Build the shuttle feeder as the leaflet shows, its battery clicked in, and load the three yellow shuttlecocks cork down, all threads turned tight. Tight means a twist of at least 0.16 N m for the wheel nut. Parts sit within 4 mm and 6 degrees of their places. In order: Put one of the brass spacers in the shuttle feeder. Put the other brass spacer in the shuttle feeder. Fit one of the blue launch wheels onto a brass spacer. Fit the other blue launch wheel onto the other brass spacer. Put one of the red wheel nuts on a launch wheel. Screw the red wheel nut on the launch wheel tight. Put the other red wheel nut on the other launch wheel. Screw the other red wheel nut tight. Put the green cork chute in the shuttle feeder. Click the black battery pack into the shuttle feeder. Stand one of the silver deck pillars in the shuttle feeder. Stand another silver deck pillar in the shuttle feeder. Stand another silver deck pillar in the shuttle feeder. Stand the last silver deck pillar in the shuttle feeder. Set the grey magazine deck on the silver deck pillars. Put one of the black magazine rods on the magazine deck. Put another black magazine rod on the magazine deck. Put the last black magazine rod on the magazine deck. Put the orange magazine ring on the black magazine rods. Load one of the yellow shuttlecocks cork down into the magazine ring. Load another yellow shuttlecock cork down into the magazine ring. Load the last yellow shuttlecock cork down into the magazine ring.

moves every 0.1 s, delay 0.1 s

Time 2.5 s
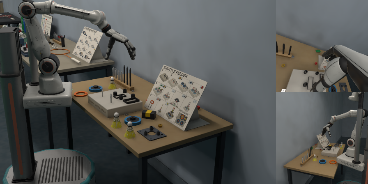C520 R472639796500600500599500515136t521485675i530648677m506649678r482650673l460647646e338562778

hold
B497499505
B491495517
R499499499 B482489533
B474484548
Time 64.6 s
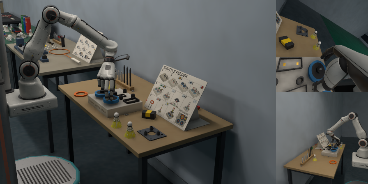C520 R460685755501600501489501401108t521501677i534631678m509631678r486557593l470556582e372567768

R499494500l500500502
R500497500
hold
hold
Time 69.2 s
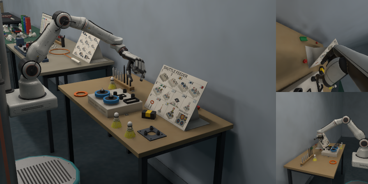C520 R501678798503586449596483478028t521532676i522601678m509562606r486557594l470556585e386580787

R516516508495482503500
R515519505495482503500
R513521502496483503500
R511523499496483503500
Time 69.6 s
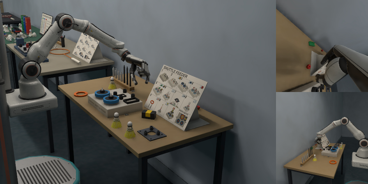C520 R509686802512582444599489504028t521532676i522601678m509562606r486557594l470556585e390583788

R510523496496483503500
R508524494496483503500
R507524492496483503500
R505525490497485503500
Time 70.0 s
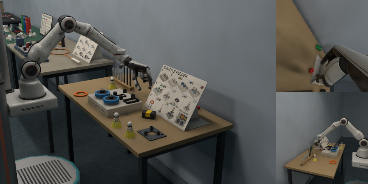C520 R514695801521579442596495527028t521532676i522601678m509562606r486557594l470556585e392585787

R505523489498489502500
R503518490499493501500
R502512493500497501500
R500506496500499500500
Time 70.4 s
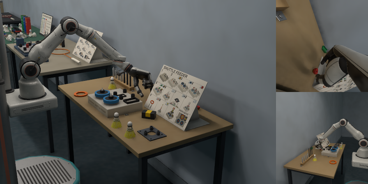C520 R517705797528577442590500544028t521532676i522601678m509562606r486557594l470556585e397588784

hold
hold
hold
hold
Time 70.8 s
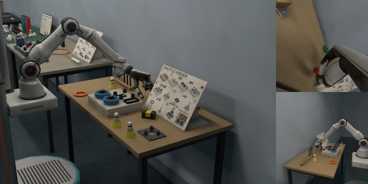C520 R517706796528576442590500544028t521532676i522601678m509562606r486557594l470556585e397588784

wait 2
R500494500500502500500
R501489500500504500500
R502481501500508500500
R502475500500513500500
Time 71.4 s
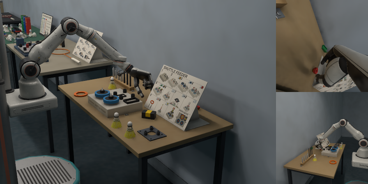C520 R517702796524577440592500538028t521532676i522601678m509562606r486557594l470556585e396587785

R502471501500516500500
R503473501500517500500
R505482503500518500500
R506494503499518500500
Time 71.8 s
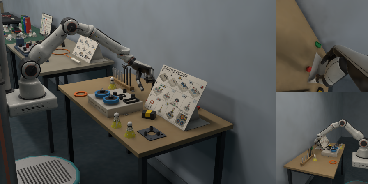C520 R518692797511577437598500518028t521532676i522601678m509562606r486557594l470556585e396588787

R507510503499518501500
R507522502499517500500
R505528501499514500500
R503527499499511500500
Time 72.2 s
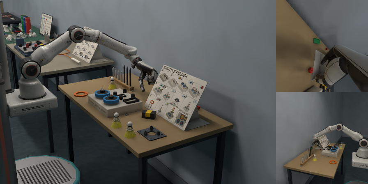C520 R520699798492577437599501489028t521532676i522601678m509562606r486557594l470556585e406606794

R502520497499507499500
R500513497499503499500
R500505498
R500501499500500500500
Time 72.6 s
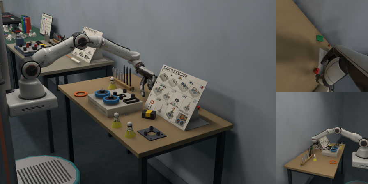C520 R520706797488577437598500482028t521532676i522601678m509562606r486557594l470556585e409613796

hold
R499499499
hold
hold
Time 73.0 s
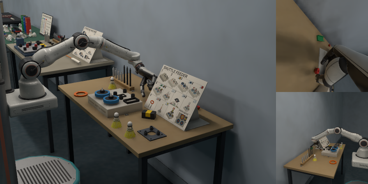C520 R520706797488577437598501482028t521532676i522601678m509562606r486557594l470556585e409613796

hold
R499496500500498500500
R499492500500496500500
R498487500500492500500
R497484500500488500500
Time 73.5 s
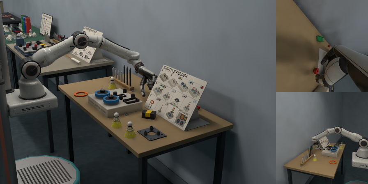C520 R521704797490577436599501485028t521532676i522601678m509562606r486557594l470556585e408611795

R495484500501486499500
R493488500501484500500
R492496501500484500500
R491504501500484500500
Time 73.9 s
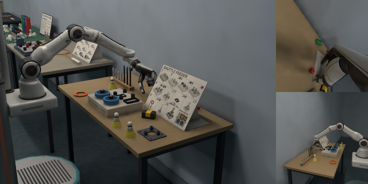C520 R519698797506576436600500510028t521532676i522601678m509562606r486557594l470556585e401595791

R492512500501487500500
R494515497501491500500
R496515497501495500500
R498510497501497500500
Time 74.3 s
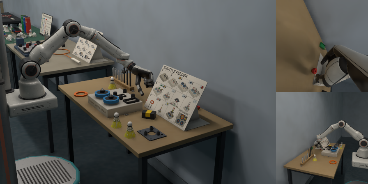C520 R517704798517576438596500527028t521532676i522601678m509562606r486557594l470556585e399592788

R499504498
hold
hold
hold
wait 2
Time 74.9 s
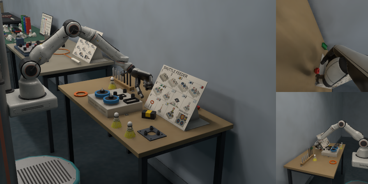C520 R517706797518577438596500529028t521532676i522601678m509562606r486557594l470556585e399592788

hold
R498498499500499500500
R498496499500496500500
R497494499500492500500
R495494499500488500500
R494495499500485500500
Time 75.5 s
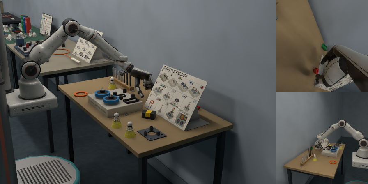C520 R517704797524576440593500537028t521532676i522601678m509562606r486557594l470556585e396588785

R494497498501484500500
R495501496501485500500
R495504496501488501500
R496506496500492501500
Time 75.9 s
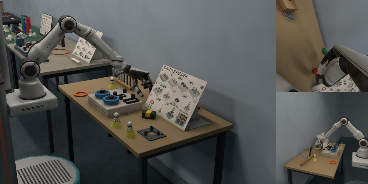C520 R515704797537576447582500557028t521532676i522601678m509562606r486557594l470556585e394583780

R498505497500496500500
R499503498501498500500
R499500499
hold
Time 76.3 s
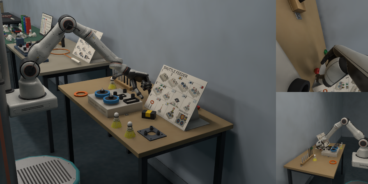C520 R515706796540577450578500562028t521532676i522601678m509562606r486557594l470556585e394583779

hold
hold
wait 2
R500497500500502500500
R501495500500505500500
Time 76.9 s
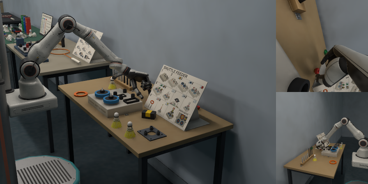C520 R515706796539577450579500562028t521532676i522601678m509562606r486557594l470556585e394583779

R501494501500508500500
R502494502500512500500
R503494503499515500500
R504495504499517500500
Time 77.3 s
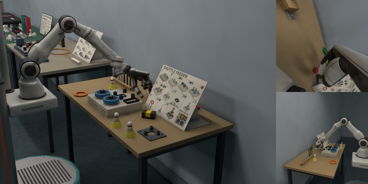C520 R516704796531577445587500549028t521532676i522601678m509562606r486557594l470556585e395585783

R505497504499517500500
R505499504499517500500
R505502502499515499500
R504505501499512499500
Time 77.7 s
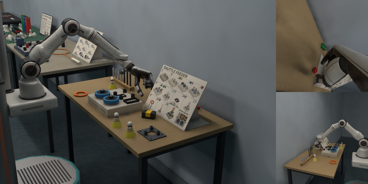C520 R517703798516577438597501526028t521532676i522601678m509562606r486557594l470556585e399593789

R503505499500508500500
R501505499500504500500
R500502498
R500500499
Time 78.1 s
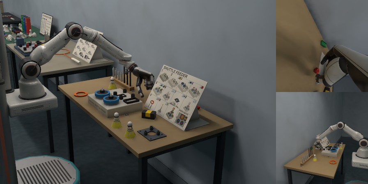C520 R518706797509577437599501515028t521532676i522601678m509562606r486557594l470556585e402597791

hold
hold
hold
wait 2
R498497500500498500500
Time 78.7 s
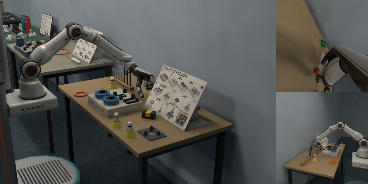C520 R518706797509577436599501516028t521532676i522601678m509562606r486557594l470556585e402597791

R497495500500495500500
R496493500500490499500
R495495499500485499500
R494498498500484500500
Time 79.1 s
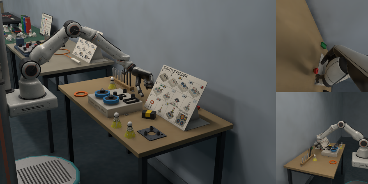C520 R517704798519576438596500530028t521532676i522601678m509562606r486557594l470556585e398591788

R493502497501485500500
R495504497501490500500
R497505497501495501500
hold
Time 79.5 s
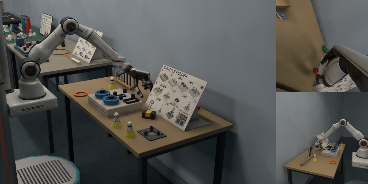C520 R516705797529576442590500544028t521532676i522601678m509562606r486557594l470556585e396587784

R499501499500499500500
hold
hold
hold
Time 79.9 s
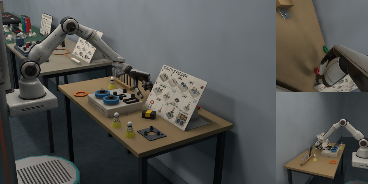C520 R516706797529576442589500545028t521532676i522601678m509562606r486557594l470556585e396587784

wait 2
R500501498
R501503496
R502507493
R503509491
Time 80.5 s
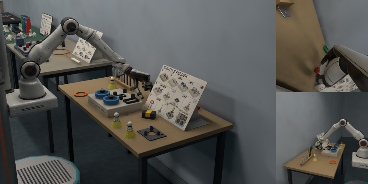C520 R517708795529576442589500545028t521532676i522601678m509562606r486557594l470556585e397588784

R503511490
R503510491t500502500i500498500
R502507494t500508500i500492500
R501502497t500511500i500489500
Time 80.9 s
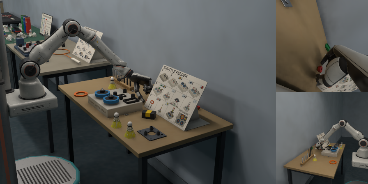C520 R518712792529576442589500545027t521533676i522600678m509562605r486557594l470556585e399590783

Rt500511500i500488500
Rt500510500i501489500
Rt500501500i500499499
Rt500502499i500496498m500500499r500500499l501500498
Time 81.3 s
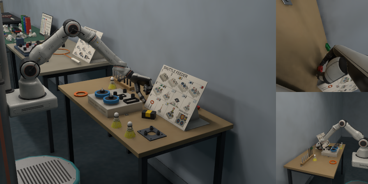C520 R518712792529576442589500545012t521543677i522590679m509562605r486557594l470556585e400590783

Rt501505497i501493497m500499495r500500496l501500496
Rt501506498
Rt501508498m500500495r500500496l501501496
Rm500500495r500500496l501501496
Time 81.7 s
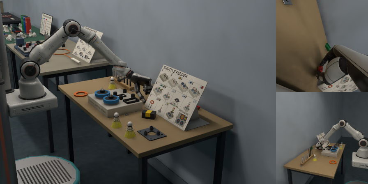C520 R518712792529576442589500545012t522542676i522589678m509561601r486557589l470556581e400590783

Rr500500496
Ri500493499m500500496r500501496l500501497
Rm500500496r500501496l500501497
R499496500
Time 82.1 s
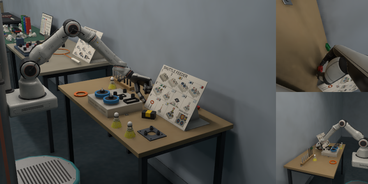C520 R518712792529576442589500545011t522543676i522590678m509562595r486557584l470558576e400590783

R499492500501501500500t501506499m500500496r499501496l500501497
R495484499501503500500
R490477499500506500500t500506499m500501497r499502498l500501498
R481472499500509500500
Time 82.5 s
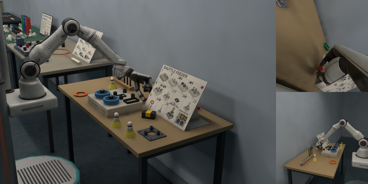C520 R517708791527577442591500543012t522542676i522589678m509562591r486558581l469559574e398589782

R473470498500512500500m500502498r500502499l500501499
R464470495499514501500
R458472495499515501500t500507498r500502499
R456475495499515501500
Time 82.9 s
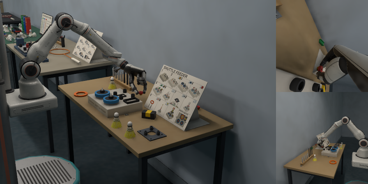C520 R501694790516577438597499524013t522542676i522589678m509564589r486560580l469560573e386578782

R454476495499516501500
R454477495499516502500
R454478494499516502500
R453478494499516502500
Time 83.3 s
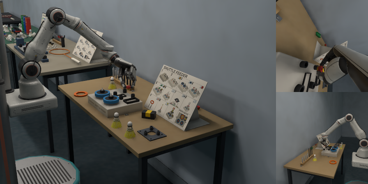C520 R484685788504577437600499505013t522543676i522589678m509564589r486561580l469560572e377572782

R453479494499514502500
R452480494499511502500
R451482494499508502500
R453487494
